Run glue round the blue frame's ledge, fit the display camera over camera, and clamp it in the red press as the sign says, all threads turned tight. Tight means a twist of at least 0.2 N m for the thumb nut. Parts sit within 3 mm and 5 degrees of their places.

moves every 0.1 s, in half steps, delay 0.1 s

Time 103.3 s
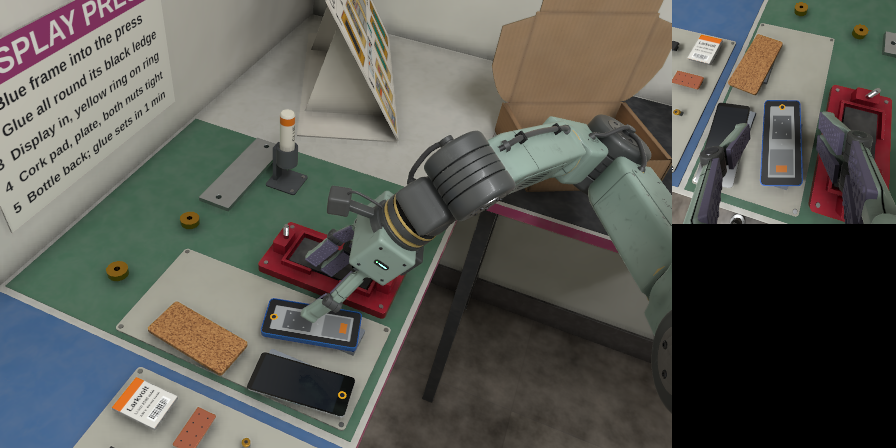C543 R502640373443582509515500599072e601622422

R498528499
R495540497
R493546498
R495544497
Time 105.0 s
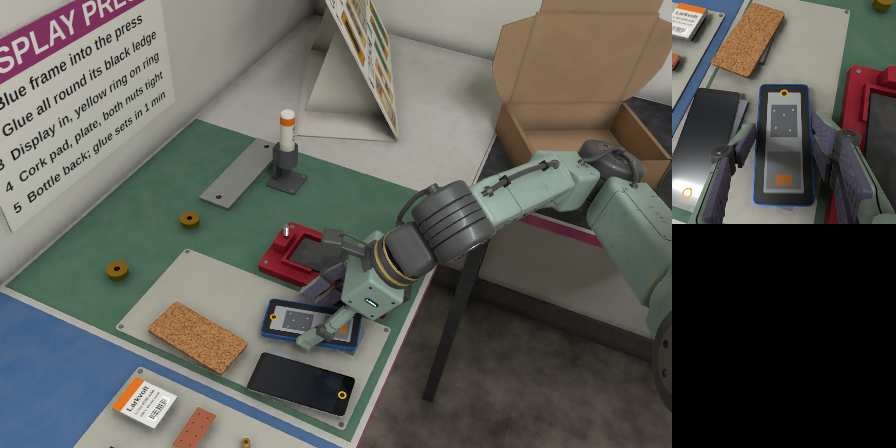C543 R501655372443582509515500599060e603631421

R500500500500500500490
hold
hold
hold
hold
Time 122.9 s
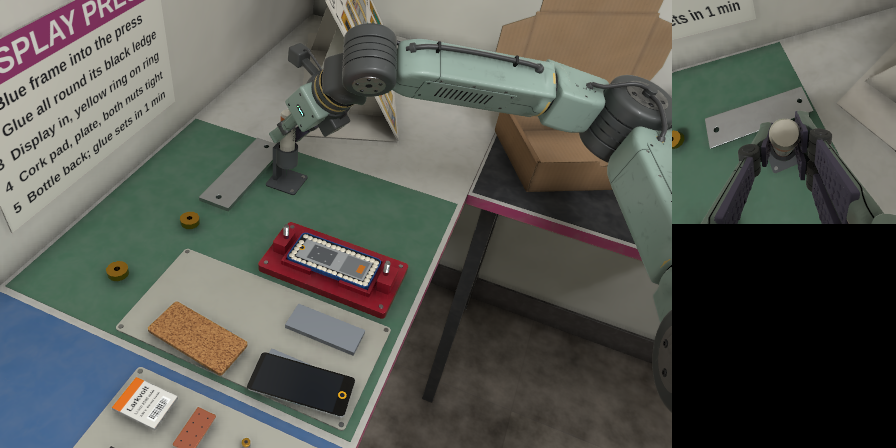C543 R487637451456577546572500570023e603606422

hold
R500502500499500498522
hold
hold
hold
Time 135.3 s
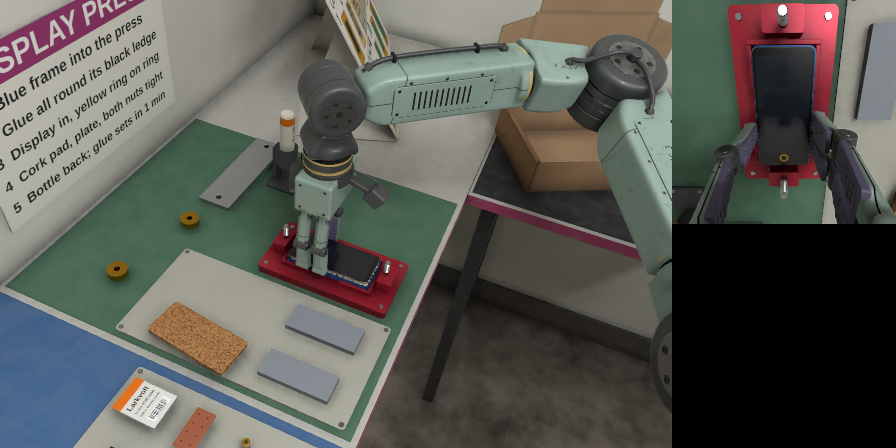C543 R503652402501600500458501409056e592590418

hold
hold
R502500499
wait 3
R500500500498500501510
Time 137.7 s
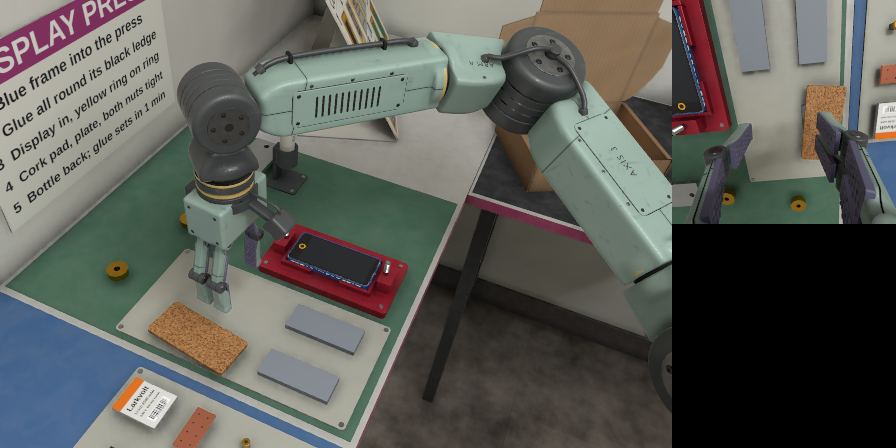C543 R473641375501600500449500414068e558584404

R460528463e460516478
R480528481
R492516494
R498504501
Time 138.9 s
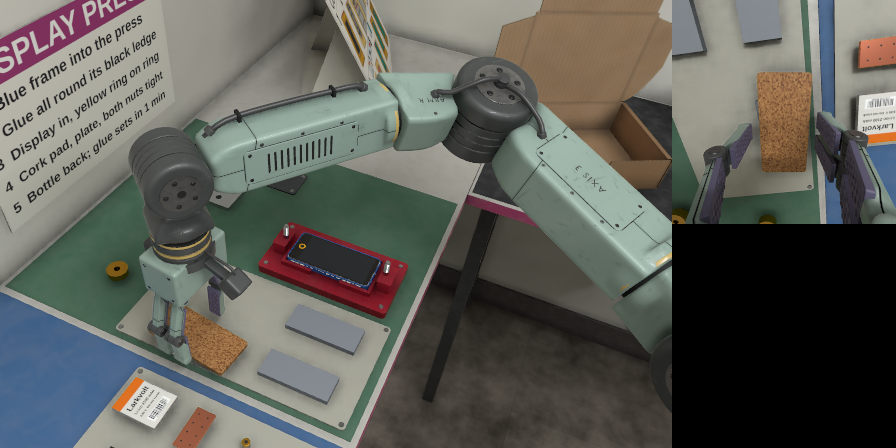C543 R464654366500600500448500415068e547591400

hold
hold
R500500500501500502485
hold
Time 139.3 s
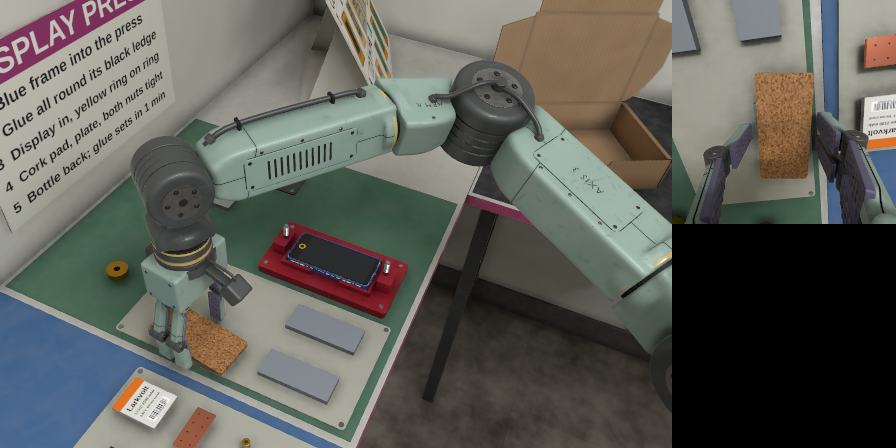C543 R464656366500600500448500415068e547592400

hold
hold
R500500500500498500495
Re499494498
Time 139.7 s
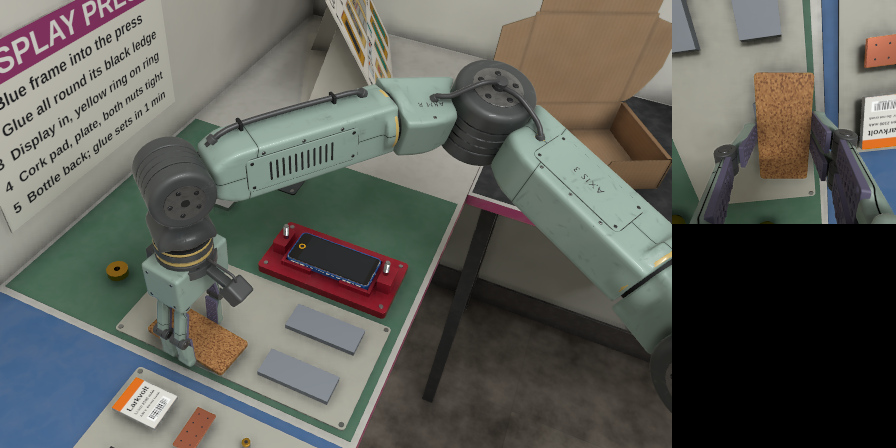C543 R464656366499600500448500415055e548592400

hold
hold
hold
R501480502
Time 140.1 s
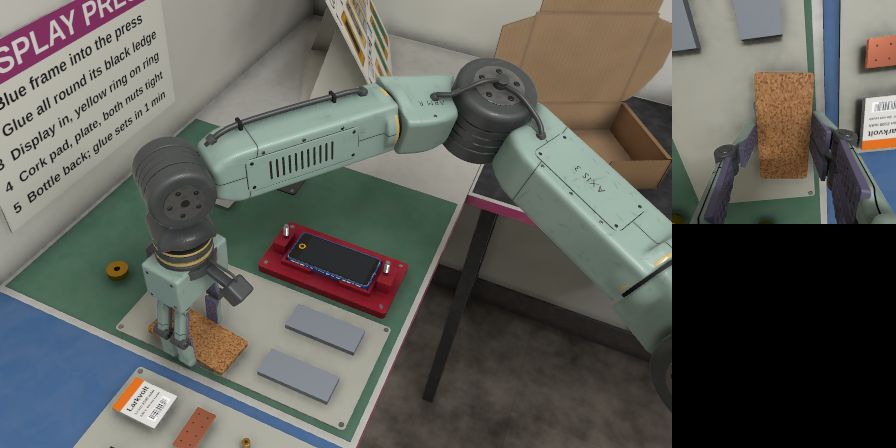C543 R464656366499600500449500414055e548592400

R508462506
R529450523
R553446541499496498500e558468527
R570452555499494498500e576468534
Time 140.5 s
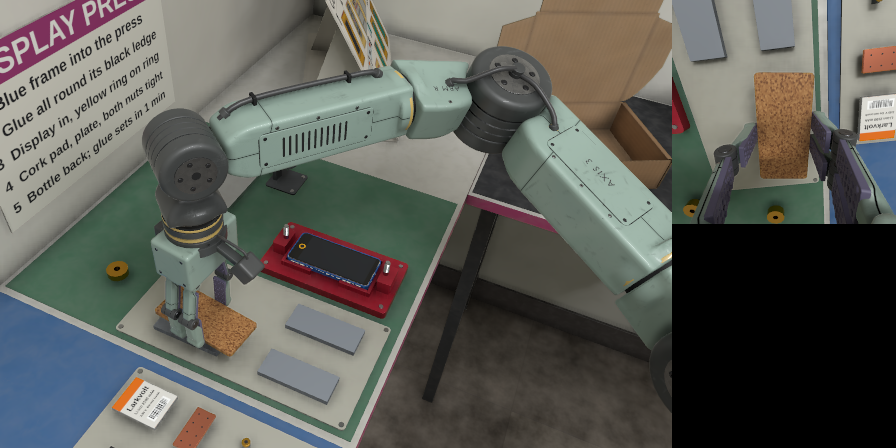C543 R468648370499600500449500414055e551589402

R580462562499494498500e585494544
R586474567499492498500e587518548
R586482569499492498500e591516543
R589492570499492498500e593508534
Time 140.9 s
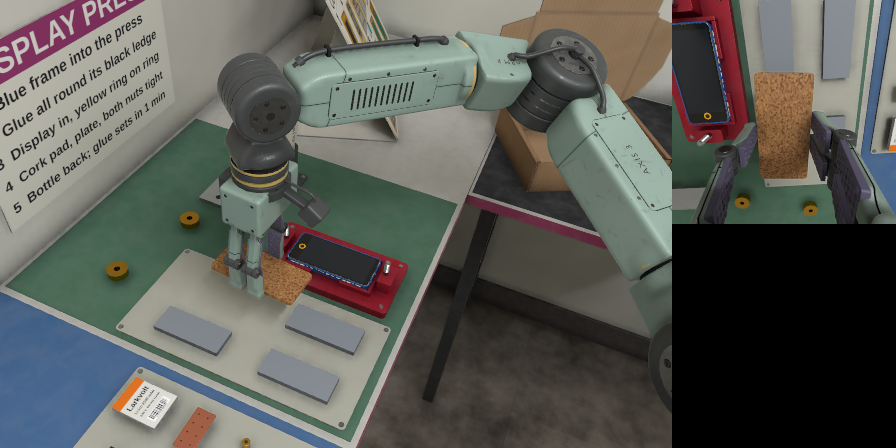C543 R486640383499600500454499411055e569587411

R588504567499492498500e593510527
R578524561499494498500e583518522
R565538554499496498500e571522517
R541542534
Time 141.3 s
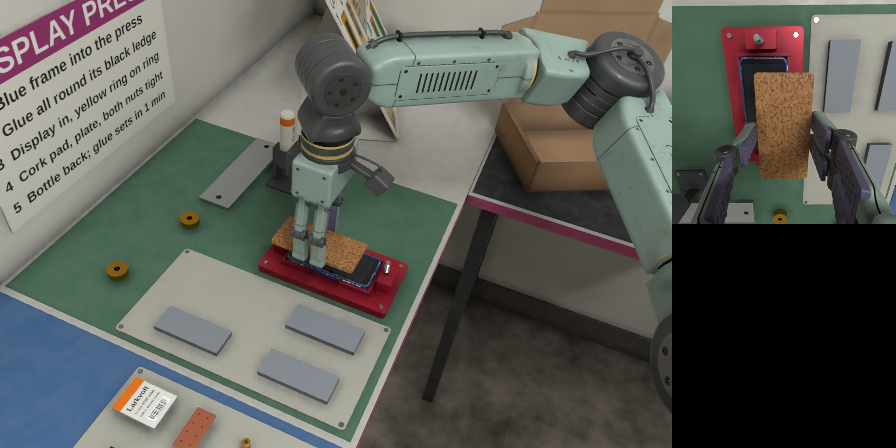C543 R504642397500600500458500409055e590589417

R518536513
R505522503
hold
R500500500
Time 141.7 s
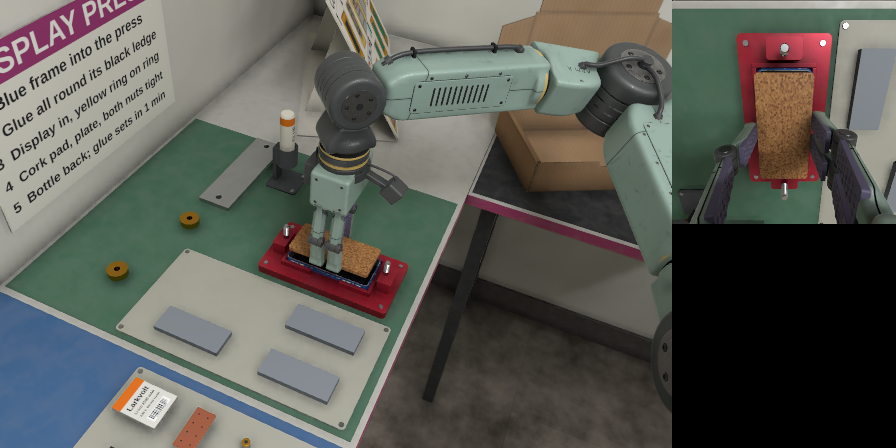C543 R508649400500600499459500409055e596593419

hold
R500502500
R499508498502498499500
R499512498
R499514498
R500514500
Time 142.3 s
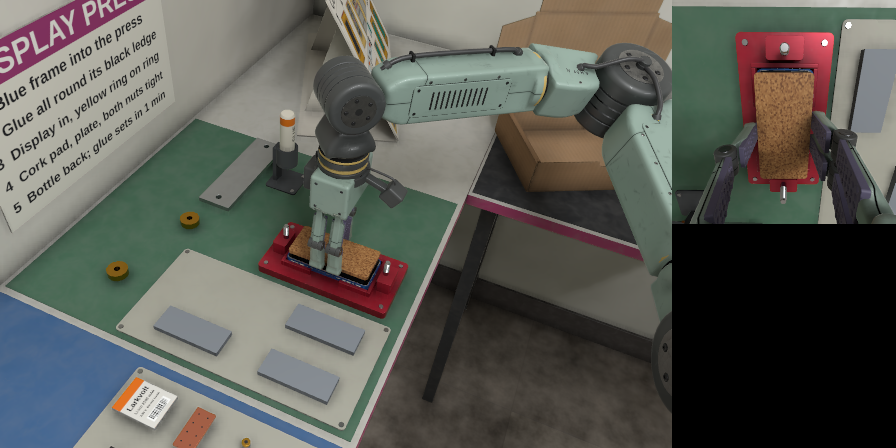C543 R508650400500600500460501409055e596594419

R500508500
hold
hold
R500500500500500500511
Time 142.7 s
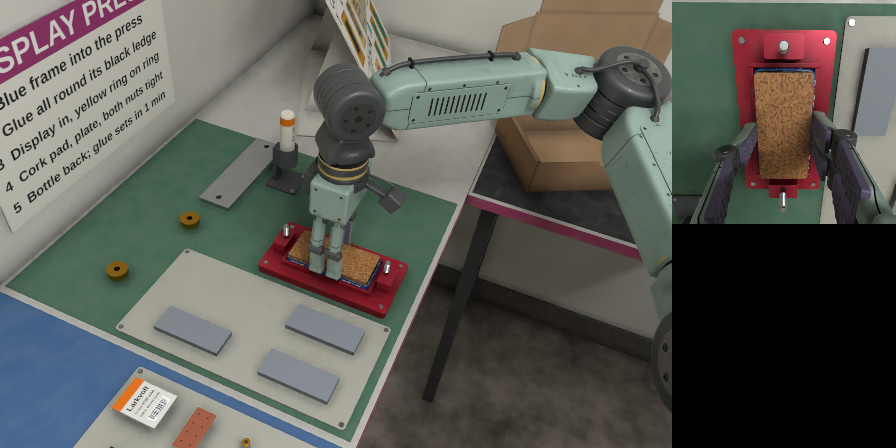C543 R508652400500600500460500409055e596595420

hold
hold
hold
hold
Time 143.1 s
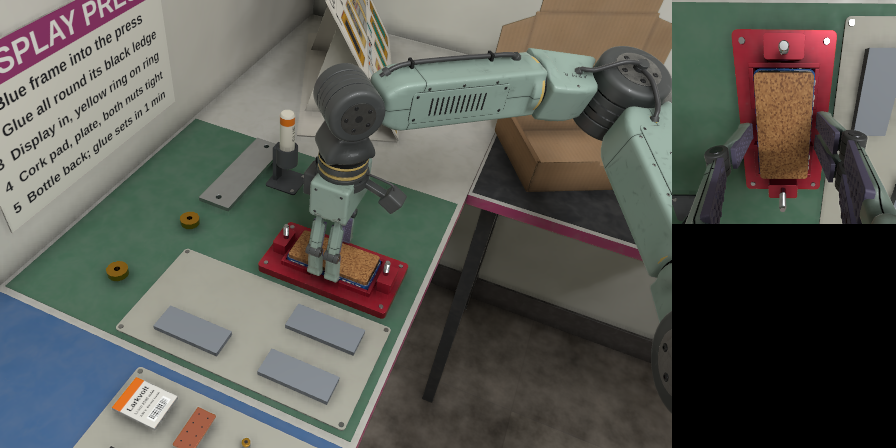C543 R508652400500600500460500409066e596595420

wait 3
R499484502
R495468505500506500500
R481456520500528500500e485472492
R463452540500554500500e471464487
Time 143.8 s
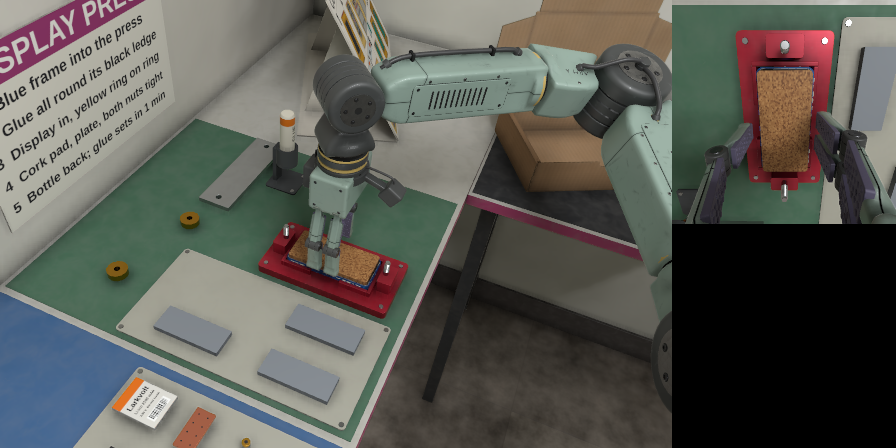C543 R507648401500600500458500409066e595594419

R450460552500576500500e463468486
R446476557500588500500e452480487
R444488560500594500500e450484485
R446496559501594502500e450488485
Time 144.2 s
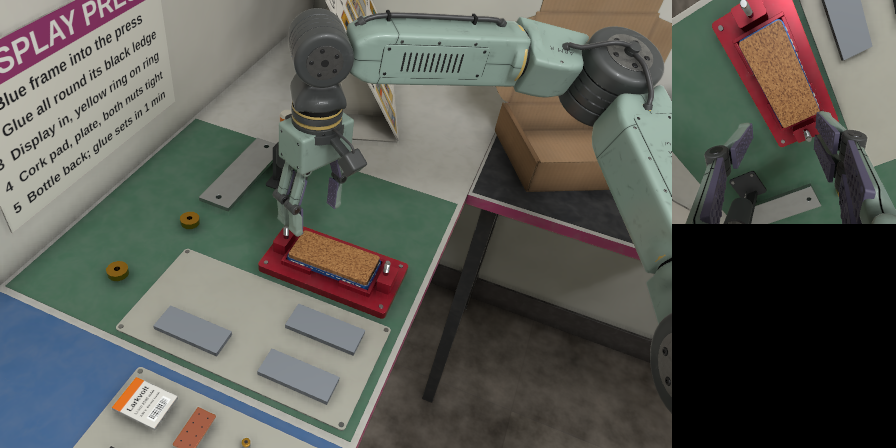C543 R497640411500600500418500443066e587587416

R446502559502592501500e448496486
R445508563502592501500e442504485
R446518565500584500500e441516484
R454526559500566500500e442522485
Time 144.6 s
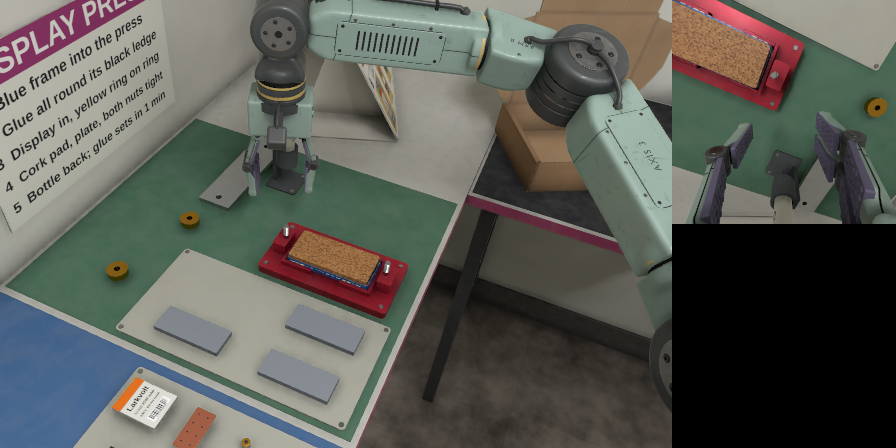C543 R485640424500600500401500511066e574586413

R470530542502538501500e464520491
R485528527
R496518514502502501500
hold
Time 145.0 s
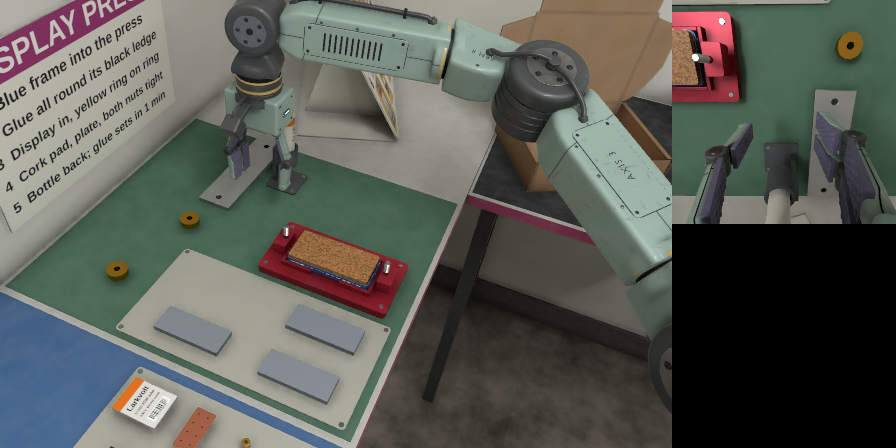C543 R478646434500600499409501542066e565591411

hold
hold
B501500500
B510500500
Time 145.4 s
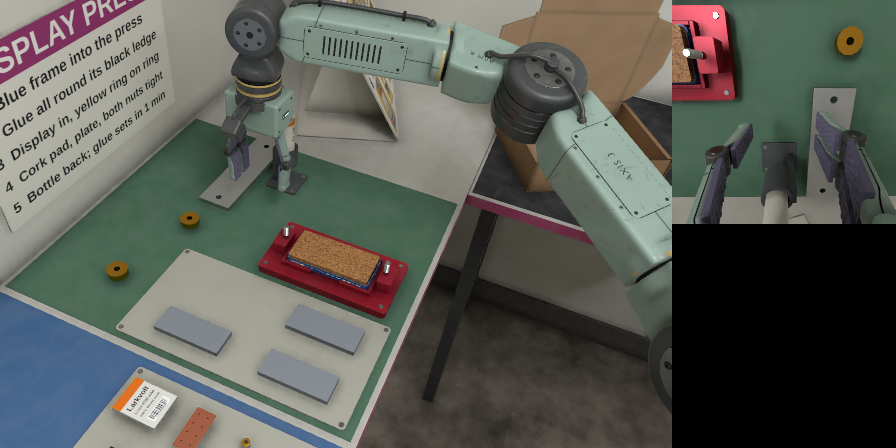C543 R478646435500600500409500542066e565591411

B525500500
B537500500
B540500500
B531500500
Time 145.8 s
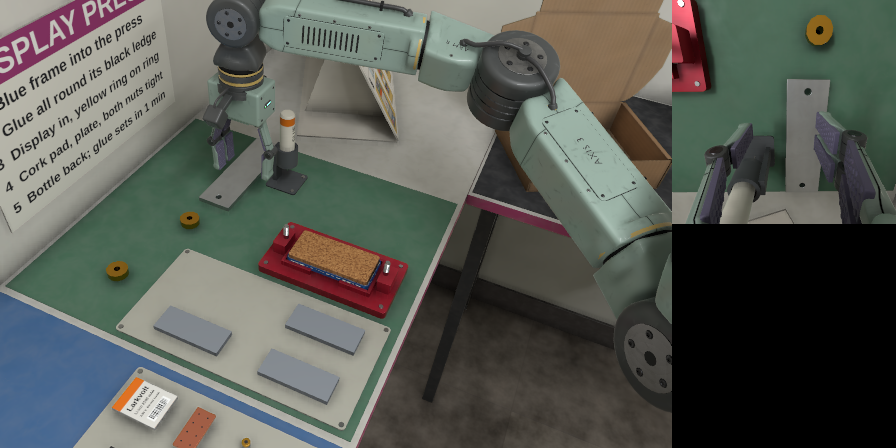C543 R469646442500600500409500542066e559591417

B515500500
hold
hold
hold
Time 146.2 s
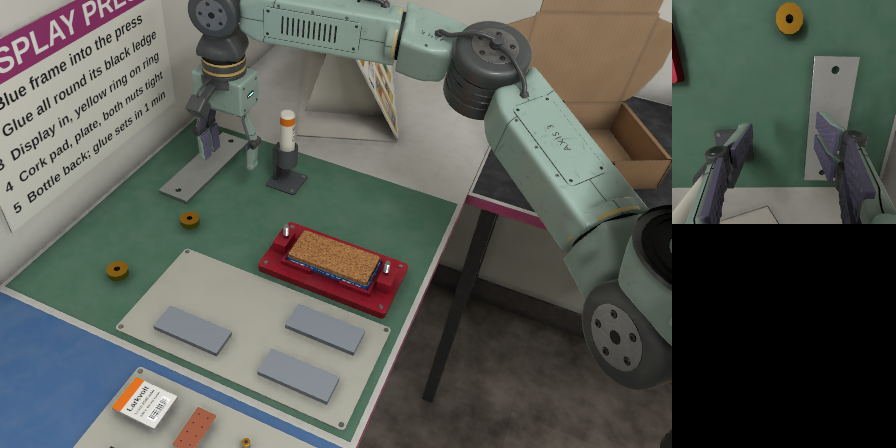C543 R465646446500600500409500542066e552591423

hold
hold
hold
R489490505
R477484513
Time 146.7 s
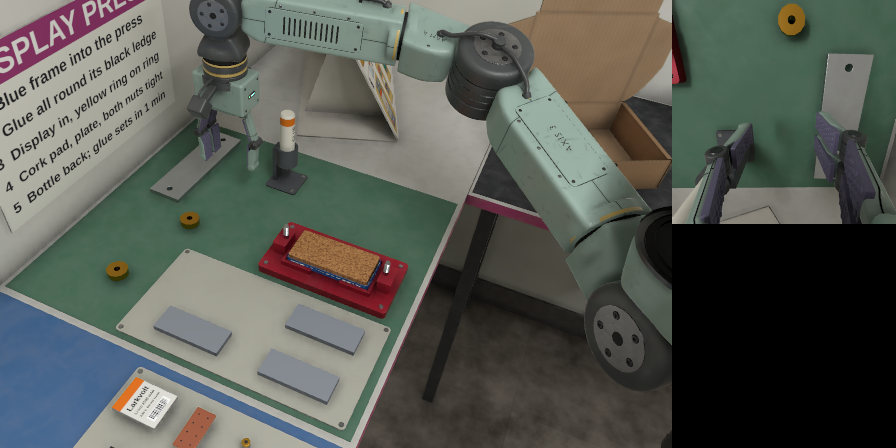C543 R465646446500600500409500542066e552591423

R459498524500502500500
R449518531
R459530524
R479530512502502499500
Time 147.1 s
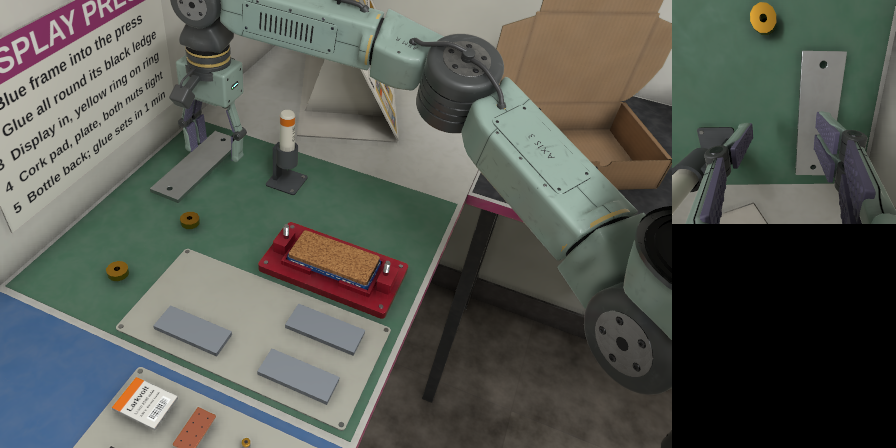C543 R457646451500600499409500543066e540595417

R491516507
R497506503
hold
hold
